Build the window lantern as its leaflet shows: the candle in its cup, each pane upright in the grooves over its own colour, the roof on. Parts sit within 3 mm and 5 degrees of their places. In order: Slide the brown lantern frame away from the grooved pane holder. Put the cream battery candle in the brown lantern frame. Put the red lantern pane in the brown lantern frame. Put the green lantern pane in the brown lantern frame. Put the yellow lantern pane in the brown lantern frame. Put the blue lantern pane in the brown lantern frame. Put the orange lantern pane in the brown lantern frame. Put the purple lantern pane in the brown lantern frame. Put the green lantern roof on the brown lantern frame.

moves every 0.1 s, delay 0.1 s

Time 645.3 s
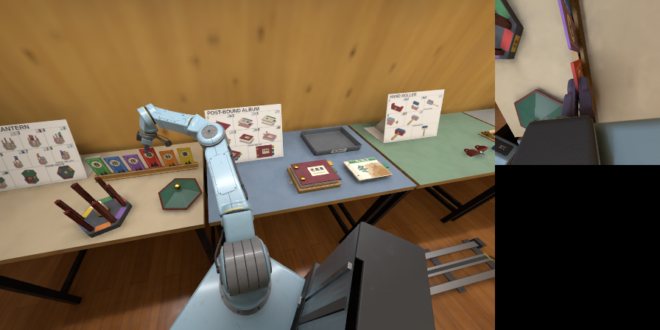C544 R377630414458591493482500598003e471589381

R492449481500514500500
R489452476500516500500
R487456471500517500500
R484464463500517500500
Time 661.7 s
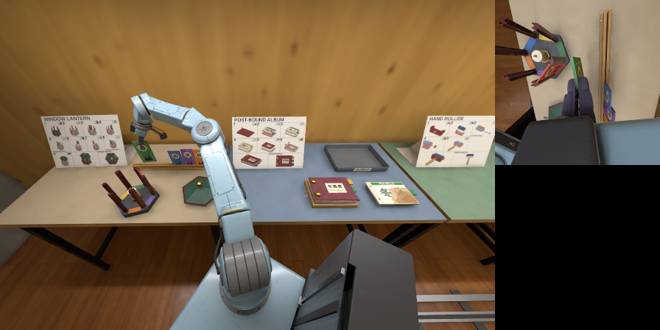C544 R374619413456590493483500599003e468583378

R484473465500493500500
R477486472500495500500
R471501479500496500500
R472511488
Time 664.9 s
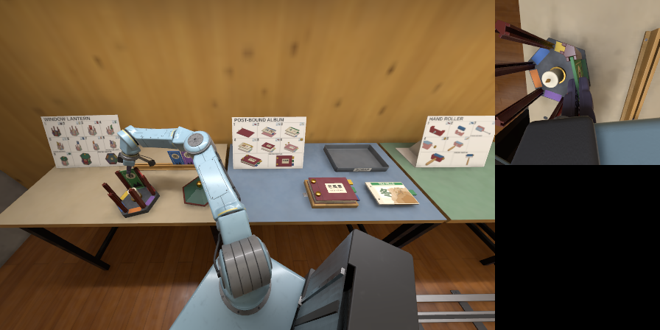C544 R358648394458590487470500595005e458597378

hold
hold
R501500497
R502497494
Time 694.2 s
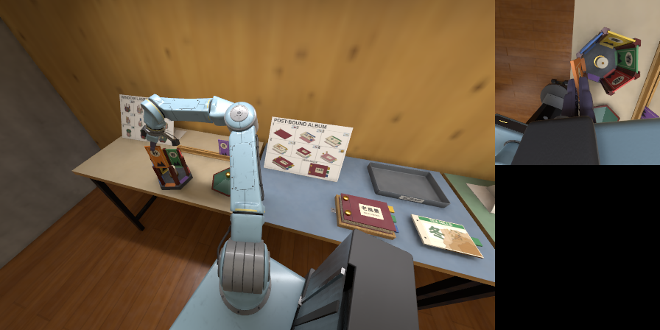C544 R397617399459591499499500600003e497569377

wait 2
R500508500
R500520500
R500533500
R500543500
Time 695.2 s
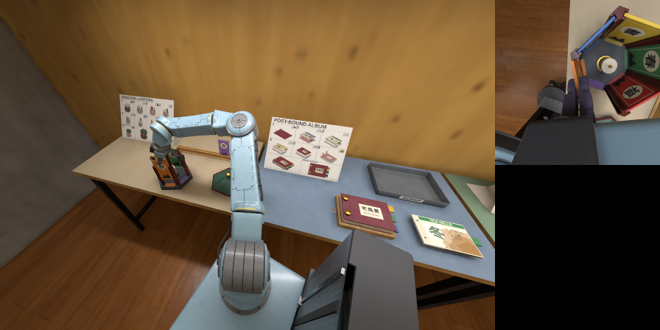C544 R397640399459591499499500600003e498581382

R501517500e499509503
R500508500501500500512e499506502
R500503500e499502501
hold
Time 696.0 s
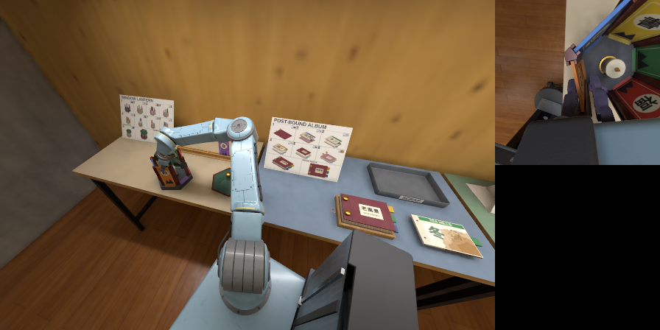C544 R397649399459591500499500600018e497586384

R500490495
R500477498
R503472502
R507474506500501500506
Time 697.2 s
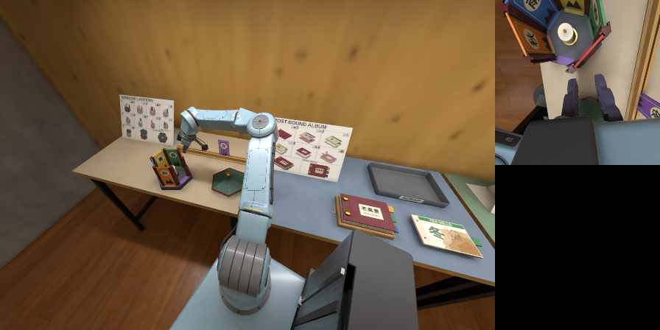C544 R424636421459591504510500599024e515580381

R541505536500506500500e520511500
R540505536501505500500e517512500
R539507536500505500500e514512500
R540507536500505500500e512512501
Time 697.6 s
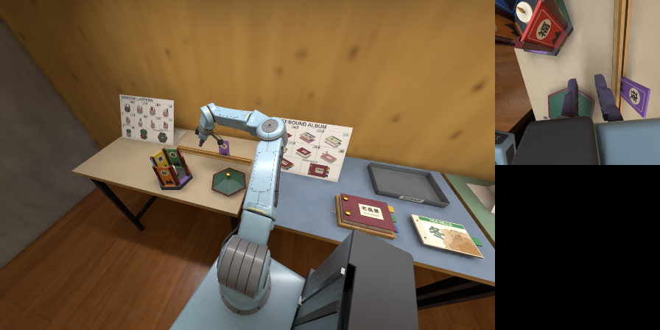C544 R441638437459591508518500598024e524584381

R539508535500505500500
R539510535501505500500
R534509530501505500500
R526507522500504500500
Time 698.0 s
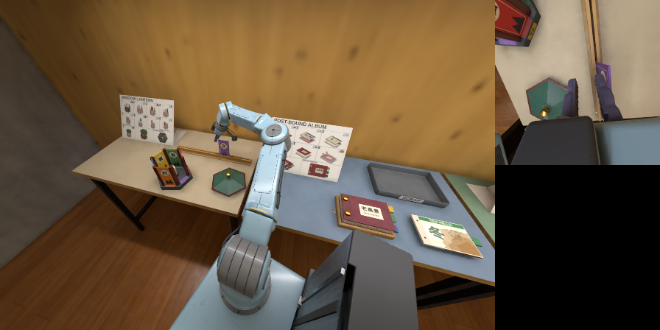C544 R458642452460591511525500597024e528590381

R514504513
R505502505
hold
hold
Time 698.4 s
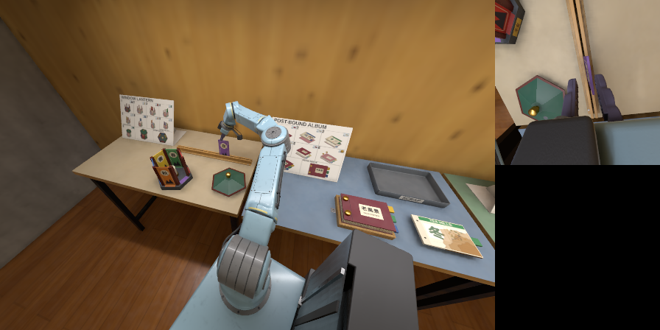C544 R463643456460591511528500596024e528593382

R499510506
R498520511500500500497
R498525508
R499522501e498507502
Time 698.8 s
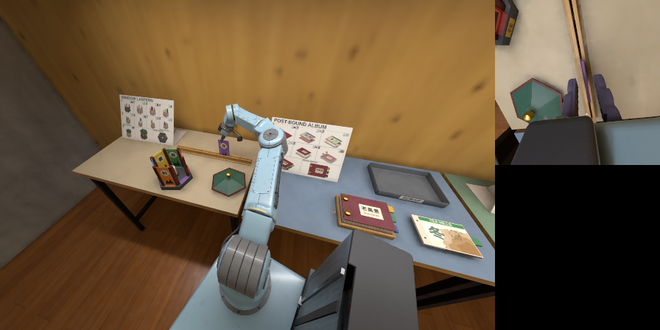C544 R462649459460591511528500596021e526596383

R500514500e499501500
R501505503501500500479
hold
hold
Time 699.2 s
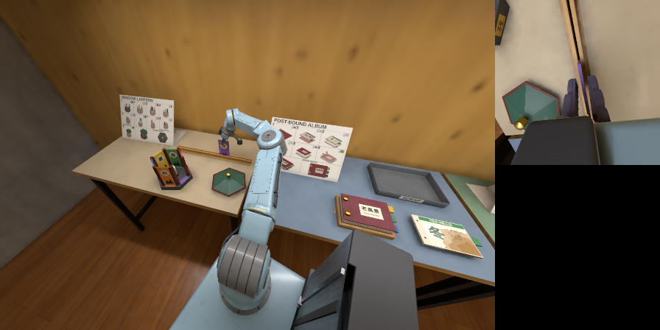C544 R462654460460591512528500596009e525598384

hold
hold
hold
R500497500
R500486500
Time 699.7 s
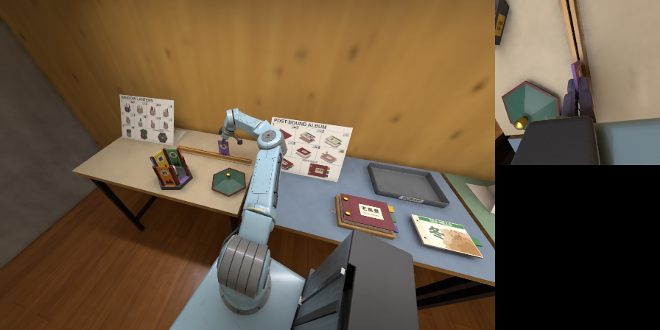C544 R463654460460591512527500596003e525598384

R499474500500501500500
R496466496500505500500
R491464492500511500500
R485463486500518500500e500462487
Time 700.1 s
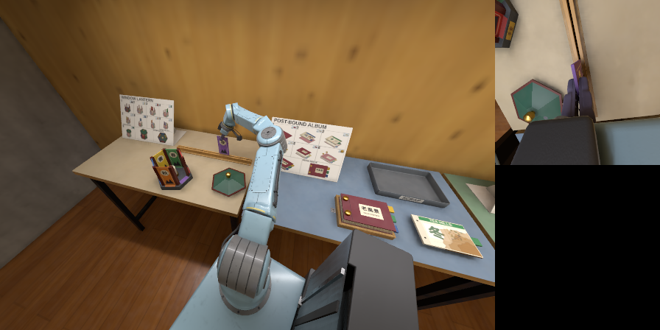C544 R462644459460591513531500595003e525593383

R480467482500523500500e496458485
R477468479500527500500
R477468479500529500500
R476468477499530500500
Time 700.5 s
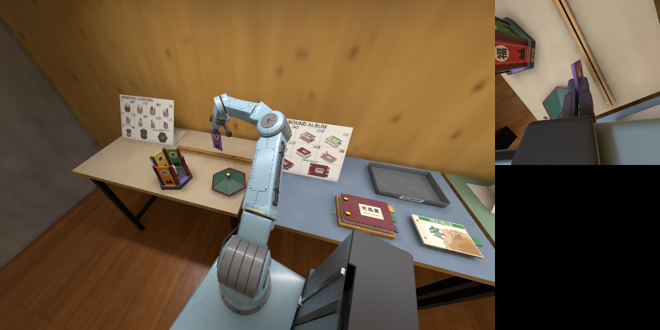C544 R454629452467591526560499580003e524575377

R474467475499531500500
R473470474500530500500
R470474471500532500500
R468480467500532500500
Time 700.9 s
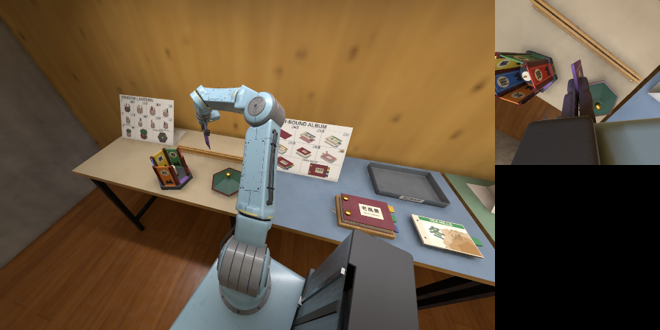C544 R443616441481591537589500546003e512557367

R466486464500533500500
R466493464499533500500
R464497463499533500500
R465500464500531500500e460500495
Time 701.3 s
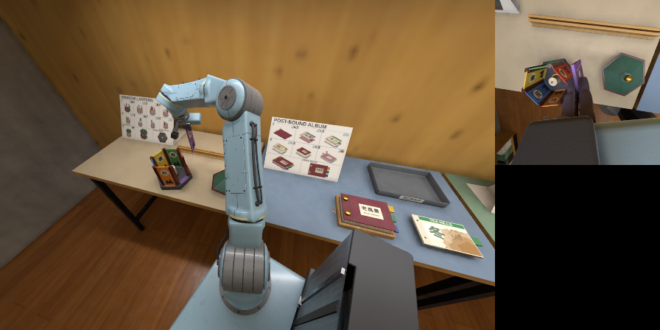C544 R429609426501591542600500498003e494546359

R468500466500530500500e465507501
R473503472500525500500e470509502
R482510481499515500500e482511505
R491512490500507500500e493511508
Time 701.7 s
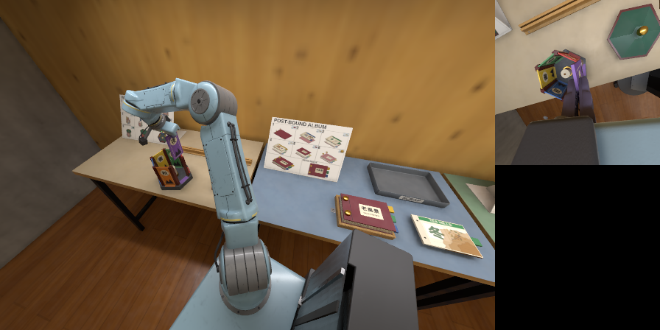C544 R416610412518591538590500457003e479548358

R498508497
hold
hold
hold
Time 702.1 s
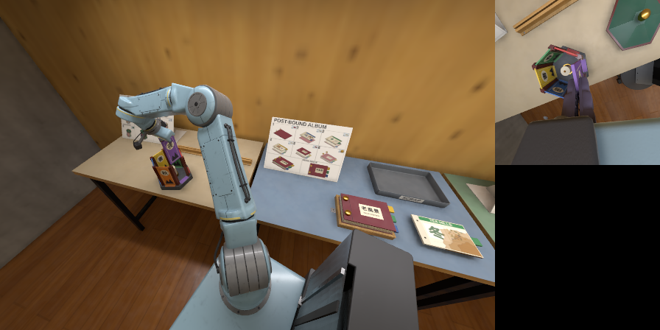C544 R413613409521591537587500451003e477550360

hold
hold
R500502501
R500504501
R500506501
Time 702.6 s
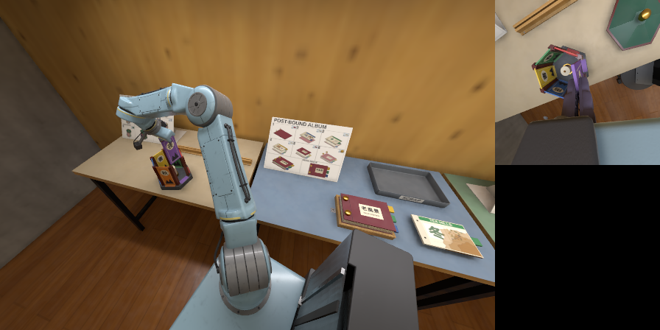C544 R413613410521591537587500451003e477550360

R500506500
R500506500
R500505500
R500505500
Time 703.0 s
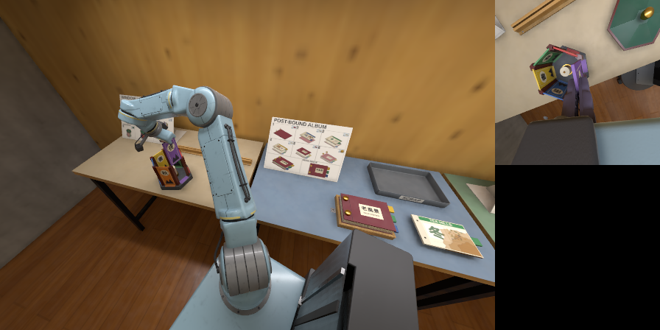C544 R413616410521591537587500451003e477551361

R500503500
hold
hold
R500512500
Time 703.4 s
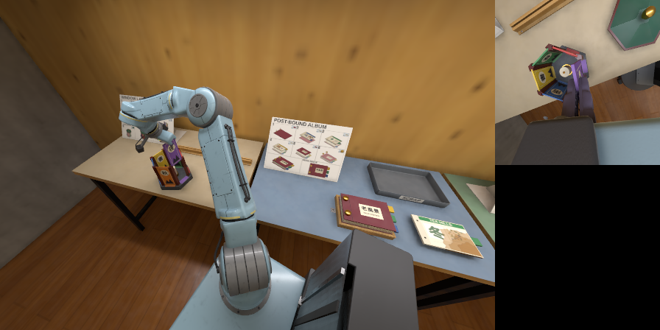C544 R413617410521591537587500451003e477552361

R500525500
R500537500
R500545500
R500547500
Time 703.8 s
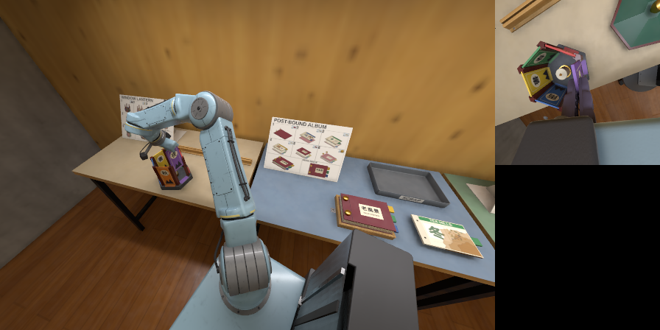C544 R413629410521591537587500451003e476556365

R500544500
R500536499
R500526499
R500514500
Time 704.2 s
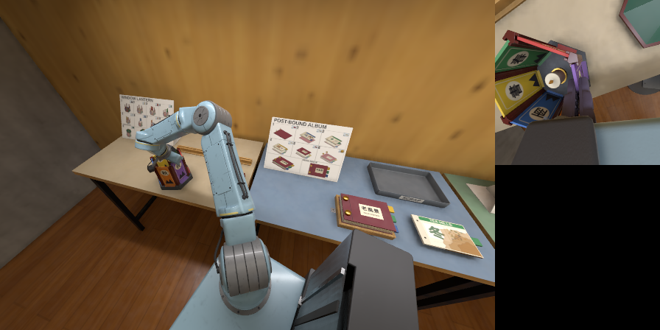C544 R413647410521591537587500451003e475565371

R500506500500500500512
hold
hold
hold
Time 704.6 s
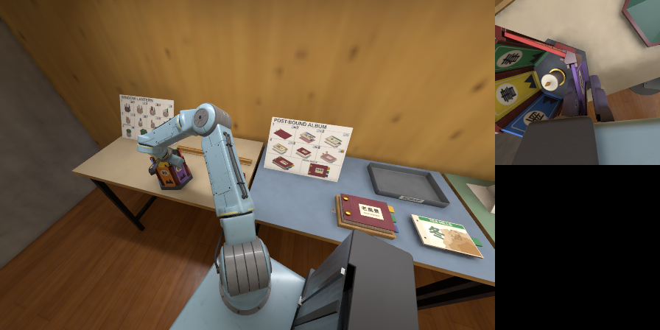C544 R413649410521591537587500451018e474568372

hold
R497499502
R494497503
R496487502
R500476501
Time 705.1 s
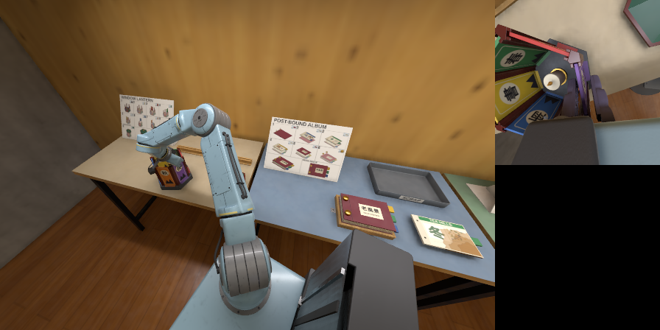C544 R412649410521591537587500451018e473568372

R504471501499501501500
R508474501499503503530
R520483501498507509500
R533493501497511514500
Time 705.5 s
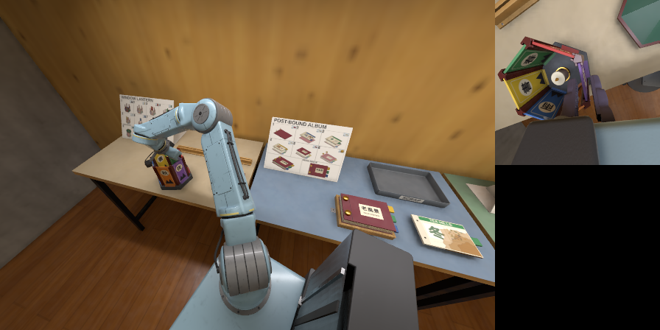C544 R413638411519591536586501450018e476562369

R544500503495515518500
R547504503494517520500
R549507503492518520500
R549510503490519520500
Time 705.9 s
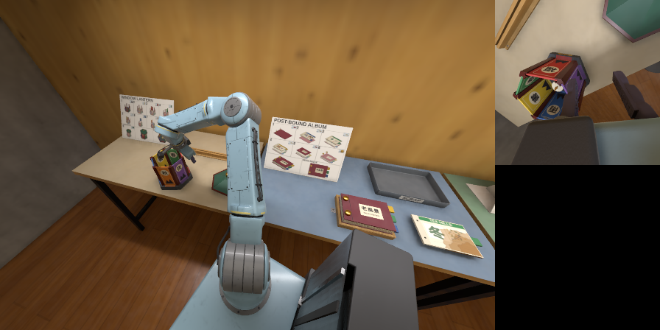C544 R430637412503596528572517433048e501560371

R548514503489519519500
R546517502489518518500
R545520502488518517500
R545523502486518517500
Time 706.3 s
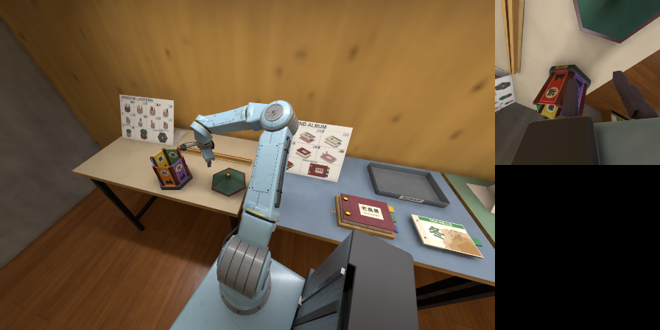C544 R450642413482597515544522413048e530567370

R541525502485517516500
R538526502485516514500
R531522502487513511500
R523516501490510508500
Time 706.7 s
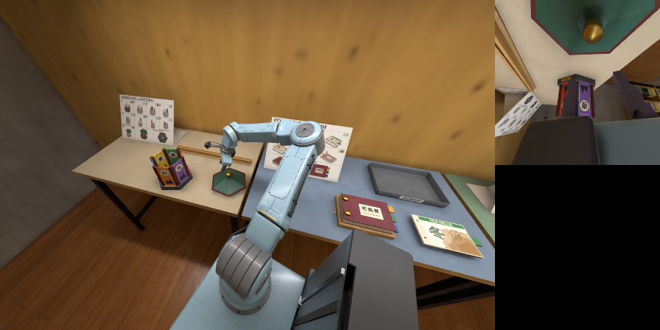C544 R469652414461592502516509402048e553583367

R511509500495505504500
hold
R500500500
hold
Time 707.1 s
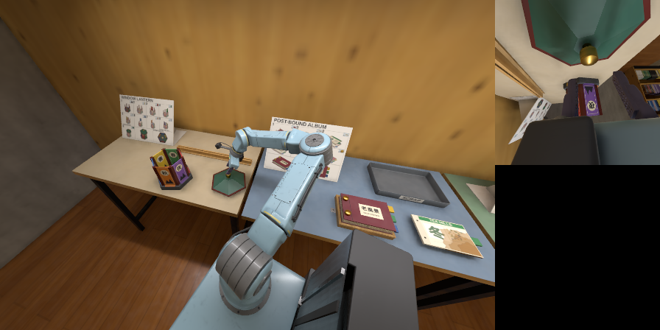C544 R475657414454589497506500400048e559590365

hold
hold
R498508499e496498502
R497517499499500500492e493497504
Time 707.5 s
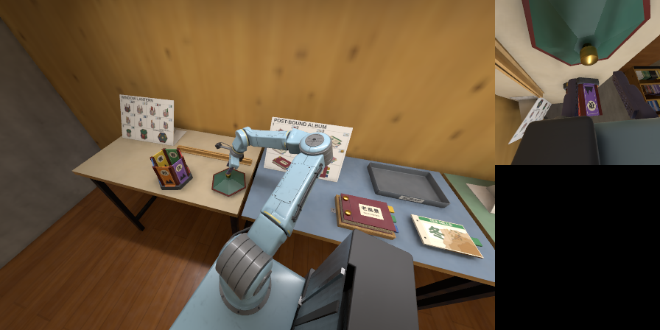C544 R475657414455589498506500400048e559590365

R498522498e494502505
R499524497e495504505
R500522497e495501504
R499517498
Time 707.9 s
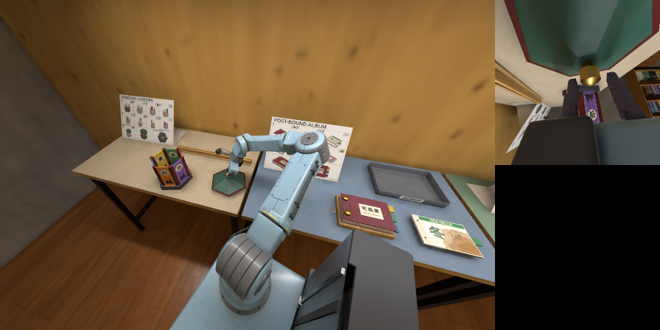C544 R474667413455589497506499400040e557590367

R500509497
R501503496
R501500497
hold
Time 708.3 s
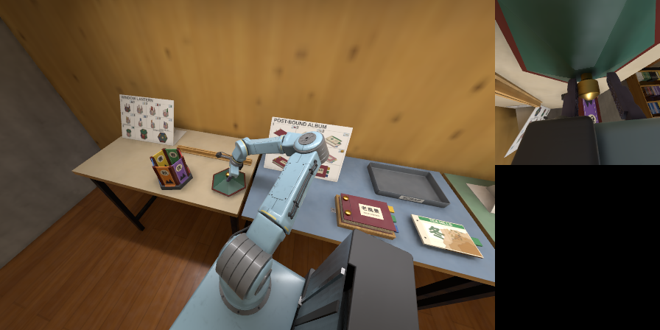C544 R474670412454589497506500400040e556590368

hold
R500500500500500500476
hold
hold
hold
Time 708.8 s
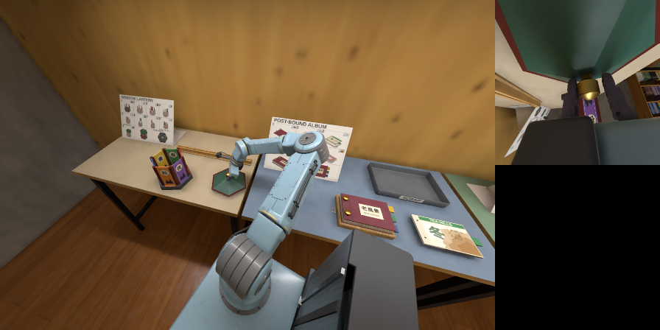C544 R474670412455589497506500400028e556590368

hold
hold
R499498500
R498486500
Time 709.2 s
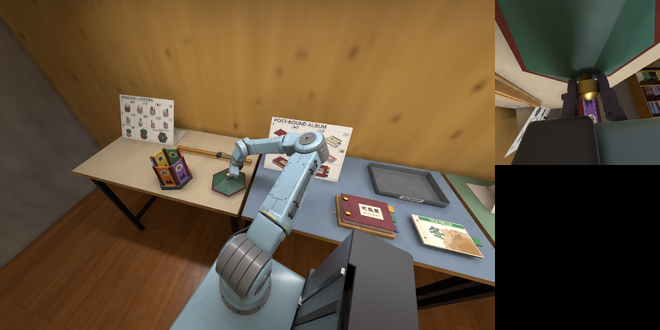C544 R474670412455589497506500400027e556590368

R496472500500499500500
R488460501500496500500
R480453502500494500500
R475451503500493500500
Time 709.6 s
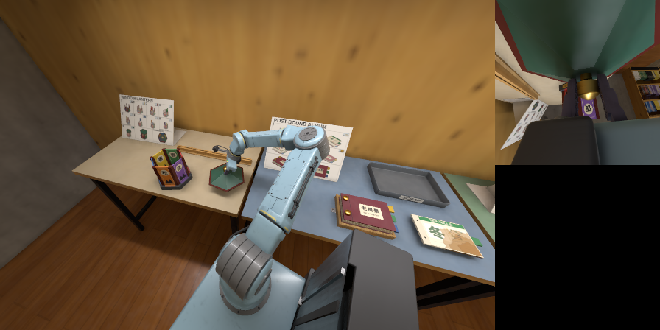C544 R470657412455589495510500400027e554584366

R474450502500492500500
R472454503500492500500e478484505
R468457504500493501500
R461465504500493501500
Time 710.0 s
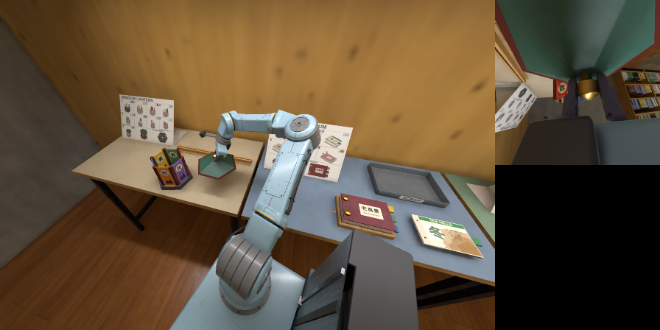C544 R459637413456589490521500402027e545575368

R454472504500492500500
R450483505500492500500
R449492505500493500500
R447498505501493500500
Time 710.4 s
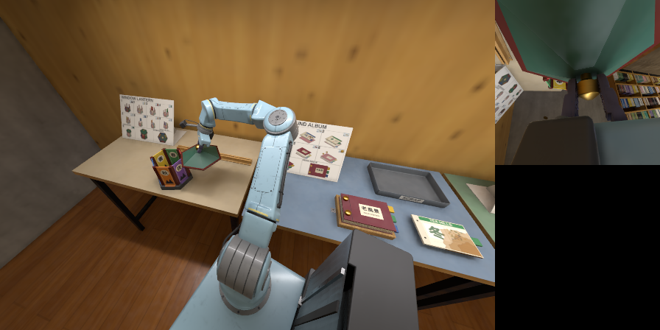C544 R439626415457589484533499405027e529572374

R445499505501493500500
R447499505500493501500
R447499506500493501500
R449501505500493500500
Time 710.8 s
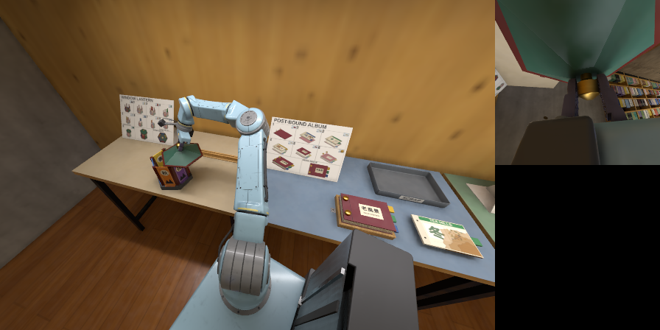C544 R415626417459589480543500410027e506576380

R450500504500493500500
R463503503500495500500
R477504502501497500500
R490503502
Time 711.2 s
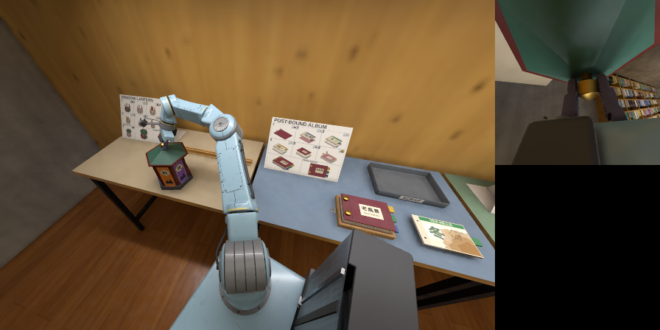C544 R397627419461589476551499414027e484582381

hold
hold
hold
R500501500
R500503500
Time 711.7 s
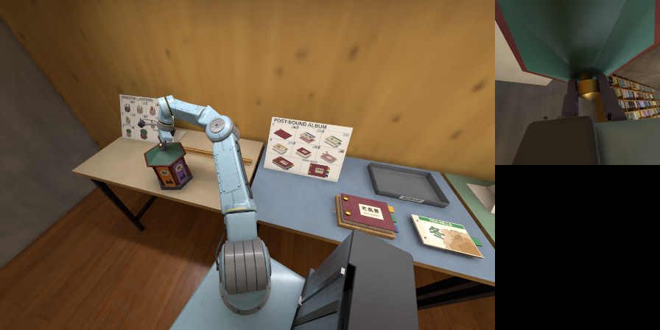C544 R395628419461589477551500414027e480583381

R500505500499500500500
R500505500
R500505500
R500505500
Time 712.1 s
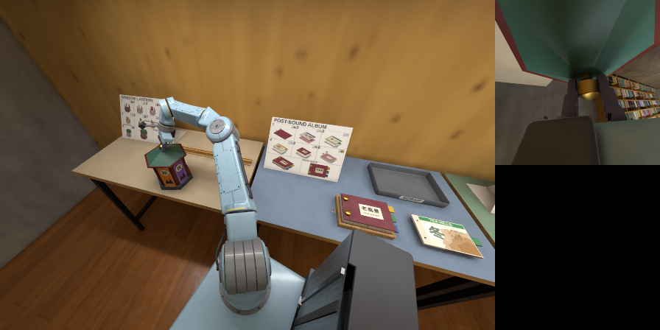C544 R395630419461589476551499414027e480584382

R501505500
R501505500
R500505500
R500504500
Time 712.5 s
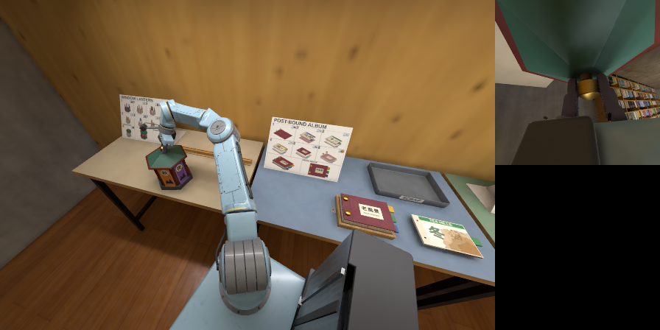C544 R395633419461589476551499414027e481585382

R500502500
hold
R500502500
R500499500
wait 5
R500500500500500500519
hold
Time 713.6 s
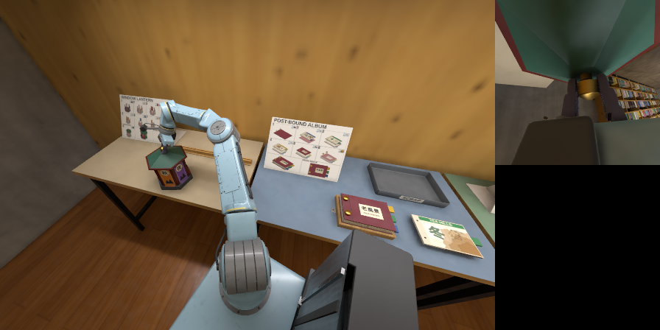C544 R395633419461589476551499414027e481586382

hold
hold
R500500501
R498500503
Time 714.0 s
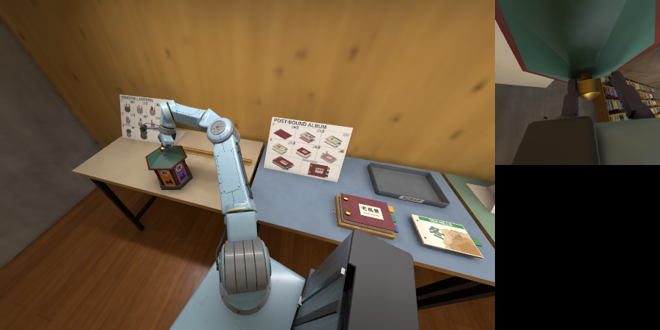C544 R395633419461589476551499414046e481586382

R499496506
R504486507
R510473507
R513461508
